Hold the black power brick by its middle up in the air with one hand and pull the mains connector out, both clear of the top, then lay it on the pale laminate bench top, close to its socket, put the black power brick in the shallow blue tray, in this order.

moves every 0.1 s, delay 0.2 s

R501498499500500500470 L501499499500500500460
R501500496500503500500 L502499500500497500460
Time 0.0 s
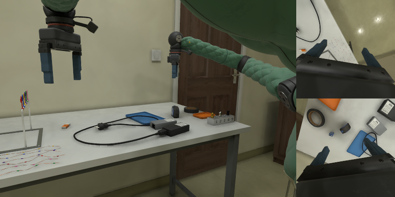C510 R538515536500600500477500403110e657494562 L440508382500600500477500403110e500472272

R501503491499507500500e493503501 L503500502500491501460
R501506486498511500500e491508502 L504501506500486501460
R501509483497515499500e492507502 L505502509500482502480
R501510481497517499500e492503501 L507503513500480502500
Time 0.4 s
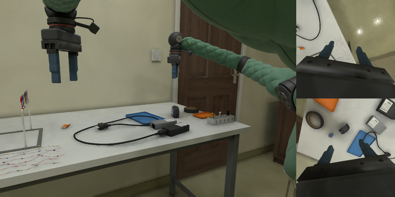C510 R538516534500600499471499404080e656495562 L440508383499600500485500401060e500471272

R501510479496517499500 L508503514501480502500
R501509479496517499500 L509503515501480502500
R501510479497518499500 L509504515500480502500
R501510479497518500500 L510504518500480501500
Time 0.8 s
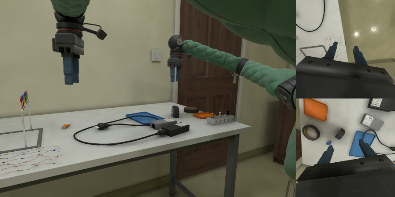C510 R538521526501600494449495414080e655498563 L443510389497600500513500401050e500469275

R501511479496518500500 L511505520500480501500
R500511480496518499500 L511505520499480502500e497493524
R500511479496518499500 L512506521499479502500e498492526
R501510479497517499500 L512506522499480501500e497494527
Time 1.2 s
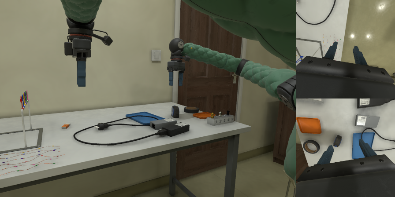C510 R537526518499599489428492431080e655499563 L447513397495600498541500409050e499467280

R501509480497517500500 L512506522500480501500
R500509480497518500500 L513505523500480502500
R500510480496518499500 L514506523499480501500
R501510479496517499500 L513507524499480501500
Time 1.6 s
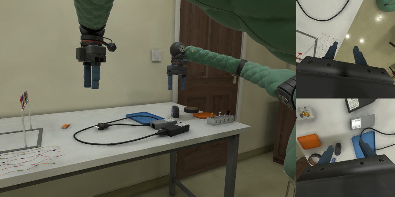C510 R537531510497599485413490452080e654500563 L452516406494600495566500425050e499463289

R500511479496518499500 L513508525499479501500
R500510480497518500500 L513507524499480501500
R500510480497518500500 L514506524499480501500e499496534
R501510479496518500500 L515506524499480501500e500495535
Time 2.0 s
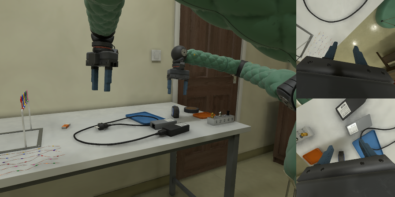C510 R537536502494598481403490476080e654501564 L457519417495600492585500448050e499460299

R501510480496517499500 L514506524499480501500
R500510480496517499500 L514506524499480501500
R499510480497518499500 L513507524498480500500
R500510480497518500500 L513506523498480500500
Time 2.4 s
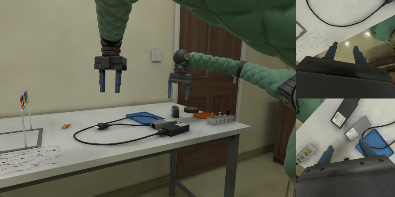C510 R536541494490597478400490502080e653501564 L463522428497599488597500475050e500457311

R500510480497517500500e493505501 L513506522499480500500
R500510480496517500500 L513505521499480501500
R500511480496518499500 L513505520499480500500
R500510480496518499500 L512505520499480500500e503502531
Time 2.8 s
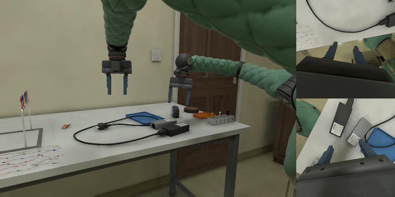C510 R536546486485596477404492528080e652502564 L468526437501599485600500504050e501456322

R500510480497518499500 L512505519499480500500
R500510480497517499500 L510504517499480500500
R500511480497518500500 L511504516499480499500
R500510481496517500500 L509504515499480499500
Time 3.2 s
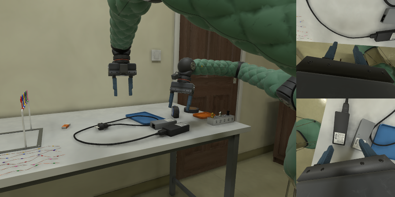C510 R535551479480595477415495552080e649502564 L473528446505599484595500532050e503455332

R500509482496516500500 L509503514499480499500
R500507485497514499500 L507502511499481500500
R501506488498511499500 L506501508499483500500
R501503491499507500500e492495498 L504500504499488499500
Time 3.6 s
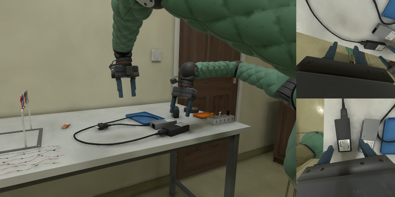C510 R535556472475594477430499571080e646501564 L476530453511598485581500558050e504455339

R500501495500504500500 L503499502500494499500e501504511
R500499497 L502499500
hold
L501499499500500500500
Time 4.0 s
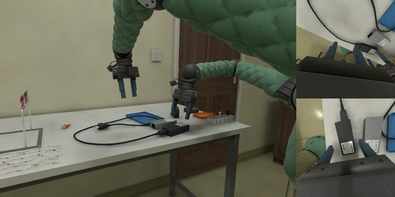C510 R534557469474594479437500577080e643499563 L477531455514598485572500570050e505455342

hold
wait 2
R501498498 L501498498
R502497498 L502497497
R502497498
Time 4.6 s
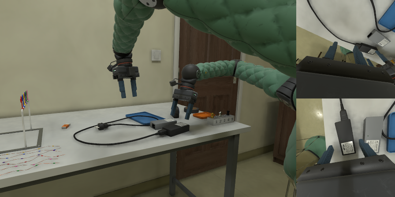C510 R535558469474594478437500577080e643499563 L478531455514598485572500570050e505455342

R501497498
hold
hold
R499505498 L503498500500494500500
